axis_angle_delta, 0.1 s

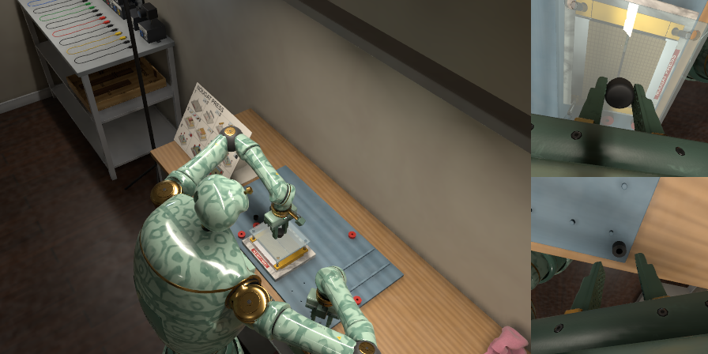R 301 -295 924, -12 -7 -99, 50 -86 0, 39. L 384 35 983, 0 0 -100, -100 0 0, 31. Base. Camera -317 -775 2354, 43 55 -71, 80 -59 2

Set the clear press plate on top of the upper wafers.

right position: 0.0 0.0 0.0; rotation: -0.68 0.72 0.11 0.1
left position: 0.1 0.1 -0.3; rotation: 0.05 0.13 -0.99 0.3; gripper: 2.2
base: 0.0 0.0 0.0
